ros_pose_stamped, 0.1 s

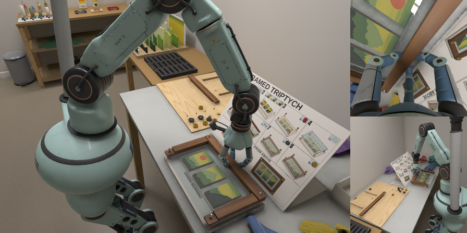R 355 -292 857, -3 -1 -100, 100 1 -3, 32, tips 0 -24 148, 19 14 147, -20 13 147. Base. Camera -69 -740 1478, 34 73 -59, 91 -42 -1
pose: {position: {x: 0.3548, y: -0.2922, z: 0.8574}, orientation: {x: -0.702, y: -0.712, z: 0.012, w: 0.007}}
gripper: {position: 0.0322}
thumb: {thumb_x: 0.0000, thumb_y: -0.0244, thumb_z: 0.1479}
index: {index_x: 0.0192, index_y: 0.0141, index_z: 0.1473}
middle: {middle_x: -0.0201, middle_y: 0.0132, middle_z: 0.1474}
base: {forward: 0.0000, left: 0.0000, turn_left: 0.000}

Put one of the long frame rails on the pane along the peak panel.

pose: {position: {x: 0.3544, y: -0.2921, z: 0.8554}, orientation: {x: -0.700, y: -0.714, z: 0.005, w: 0.001}}
gripper: {position: 0.0173}
thumb: {thumb_x: 0.0000, thumb_y: -0.0027, thumb_z: 0.1378}
index: {index_x: 0.0121, index_y: -0.0001, index_z: 0.1421}
middle: {middle_x: -0.0127, middle_y: -0.0020, middle_z: 0.1417}
base: {forward: -0.0001, left: 0.0000, turn_left: 0.000}
